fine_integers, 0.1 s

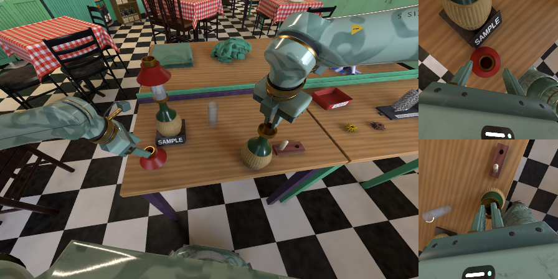R 490 -128 212, 21 -17 -96, -69 -73 -2, 13. L 428 276 98, 31 -27 -91, -67 -75 -1, 68. Camera 178 10 507, 60 8 -79, 13 -99 0
48986,-12761,21225,28158,-11260,4040,1328,42805,27641,9797,27442,-10476,5945,6771

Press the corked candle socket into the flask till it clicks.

49261,-12680,21076,28149,-11240,3999,1413,43064,27723,9661,27449,-10462,5899,6771
